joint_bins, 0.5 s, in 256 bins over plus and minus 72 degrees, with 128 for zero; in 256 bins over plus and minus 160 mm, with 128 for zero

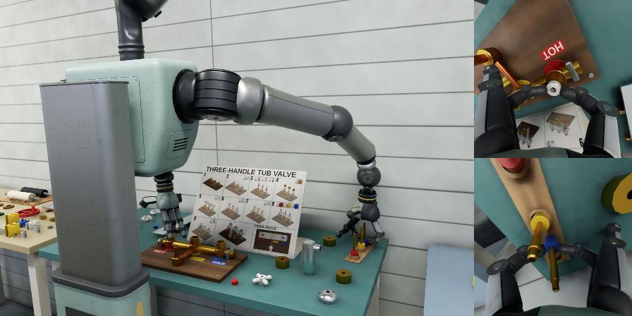R joints 73 42 -105 41 -60 14 26, 601 -493 21, 4 5 -100, 38 92 6, 18, tips 0 -20 128, 23 88 141, 0 15 130, -23 91 139. L joints 76 39 -109 126 -65 -19 45, 314 115 69, -10 -14 -99, 59 79 -17, 18, tips 0 19 129, 23 -89 140, 0 -16 131, -23 -87 141. Torso joints 824. Base. Camera -732 -697 545, 88 45 -17, 45 -89 -4

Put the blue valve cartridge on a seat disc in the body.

134 131 123 136 128 129 132 5 128 126 129 128 127 128 128 130 129 128 127 128 128 128 128 128 128 128 128 5 128 128 128 128 128 128 128 128 128 128 128 128 128 128 128 128
